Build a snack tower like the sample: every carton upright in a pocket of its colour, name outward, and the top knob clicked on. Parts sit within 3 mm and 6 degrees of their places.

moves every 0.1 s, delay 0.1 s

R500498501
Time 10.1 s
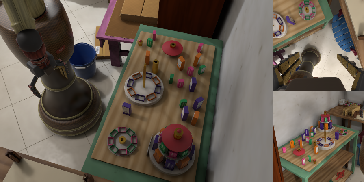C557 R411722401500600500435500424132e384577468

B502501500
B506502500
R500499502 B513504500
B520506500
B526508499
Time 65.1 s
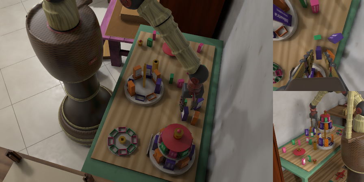C557 R568776404500600500600500496038e498639446

R499513500
R499504500
hold
Re507504496
R498498500500500500484
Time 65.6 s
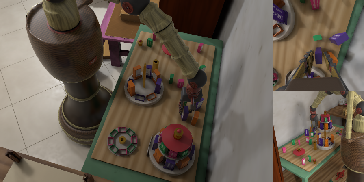C557 R568783404500600500600500497038e499644445

hold
hold
hold
hold
hold
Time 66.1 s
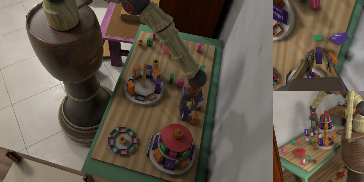C557 R568783404500600500600500497030e500643445

hold
R499498500500500500497
hold
R499498500500500500496
R498498500500500500509
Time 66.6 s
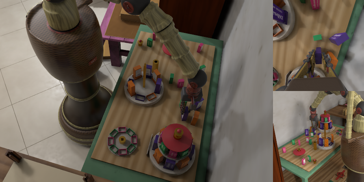C557 R568783404500600500600500497023e500643445

hold
hold
hold
hold
hold
hold
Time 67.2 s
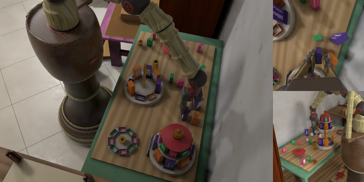C557 R568783404500600500600500497023e500643445

R499497500
R498494501500501499500
R492485503500505499500
R484477506500512500500
R472470511500524500500
R460470517500535501500
R452470521500542501500
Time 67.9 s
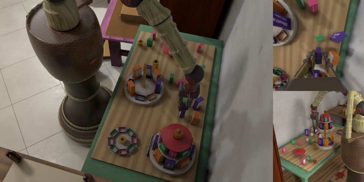C557 R563776406501600500598499480023e496633446

R450472522501544501500
R449473522501545501500
R449474522502545501500
R449473522502546501500
R449473522501546501500
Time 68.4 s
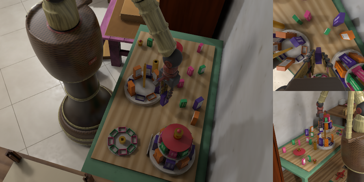C557 R538763417501600500558499418023e483610452

R449473522501545501500
R450474521501543501500
R458478518502538501500
R467484514502530501500
R480492508501518501500
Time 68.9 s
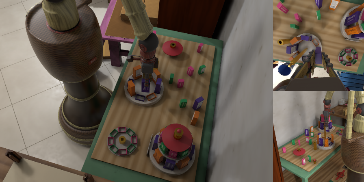C557 R514750428502600501487501401023e467593459

R491496503500508501500
hold
R499498500
hold
R497498500
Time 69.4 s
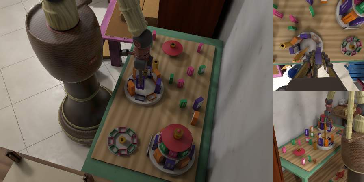C557 R510749430501600501470501405023e464590461

hold
Re508501494
hold
hold
R499505500
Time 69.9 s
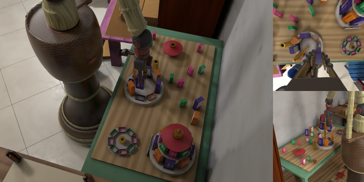C557 R509748430501600501470501405023e464589460

R499513500
R499529499
R500540498500499499500
R498545500
R499539500
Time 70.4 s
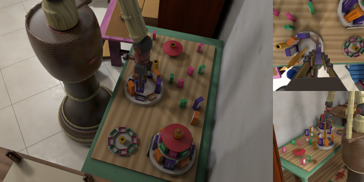C557 R510759430500600502471502404023e470597456

R497526501
R498512500
R498502500
hold
hold
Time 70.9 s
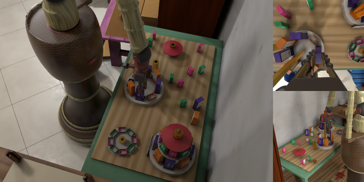C557 R510771430501600501471502404023e475606452

R499499500
hold
hold
hold
R499500500
R499502500500500499500
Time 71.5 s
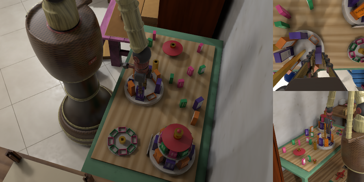C557 R510772430501600501471502404023e475606452

R499504500
R499504499
R499503500
R499503500
R499503500
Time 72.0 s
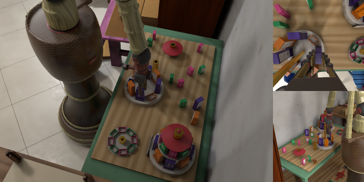C557 R510774430502600501471502404023e476608452

R498504500500500500515
hold
hold
hold
R499498500
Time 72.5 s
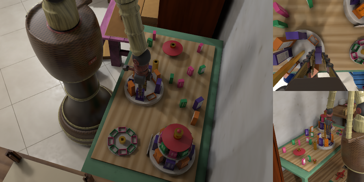C557 R510776430502600501471502404027e477609451

hold
hold
hold
R499497500
R499493500
R502482498500498500500
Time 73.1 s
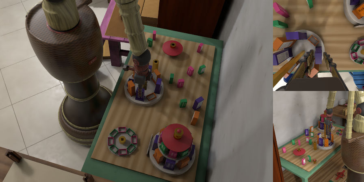C557 R510776430502600501471502404038e477609451

R507472496500495500500
R523471488500485500500
R539478481500475500500
R555490473500467500500
R563500470500462500500
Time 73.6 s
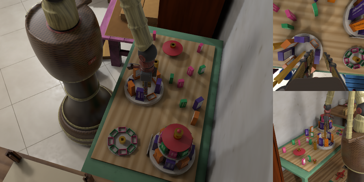C557 R518765426502600501490501401038e476604453

R565505468499460500500
R565505468499460500500
R564504469499460499500
R564505469499459498500
R563506470499460498500
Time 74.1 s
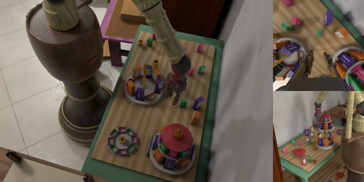C557 R551767410499600502555502416038e490621448

R561506471499462498500
R550507476499469498500
R535507483499478498500
R516505491499488498500
R505501497
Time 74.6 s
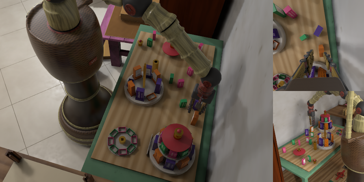C557 R579772397499600501592502460038e502647443

hold
hold
hold
R499499499500500500500
hold
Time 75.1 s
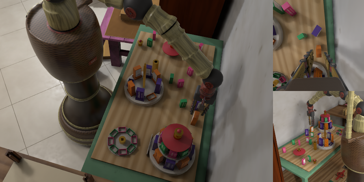C557 R580772396500600500593500464038e502648443

R498498500
R498499501
R498501501
R499506500
R500513499
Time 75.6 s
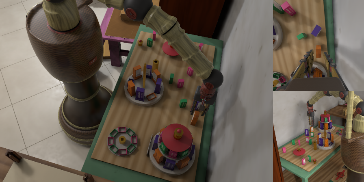C557 R581773396500600500593500464038e502649443

R500519499
R498521500
R498517500500500499484
R498509500
R498503500
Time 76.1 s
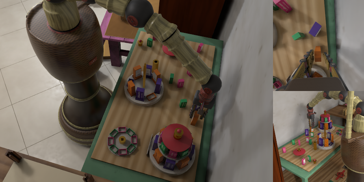C557 R581782396500600500593500464038e503657442

hold
hold
hold
R498498501500500500497
hold
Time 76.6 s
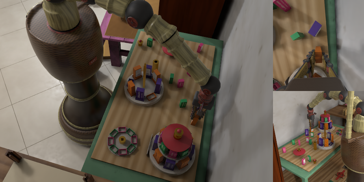C557 R581783396500600500593500464023e503658442

hold
R498498500
R498498500500500500496
R498497500500500500509
R496493501500501500500
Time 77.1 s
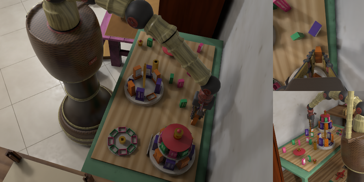C557 R581783396500600500593500464022e503658442

R490482506500503500500
R482470511500506500500
R471461518500510500500
R463458522500513500500
R455459527500515500500
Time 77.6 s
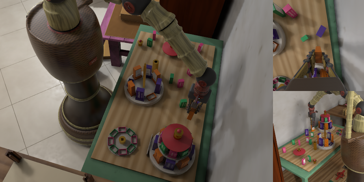C557 R573772401501600500589499455023e500643444

R449462531500517500500
R444466534501520500500
R441469536501521500500
R439473537501521501500
R439475537501521501500
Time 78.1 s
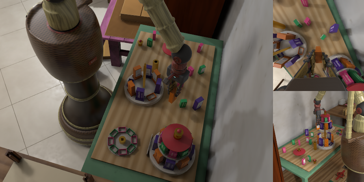C557 R547755417503600499570497429023e485611453

R444480534501520501500
R452487529500517501500
R466494520500512501500
R483497510501506501500
R494499503501502501500
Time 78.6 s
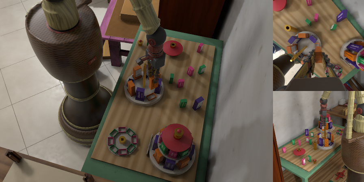C557 R524748431503600498548497412023e471594463

hold
hold
hold
hold
hold
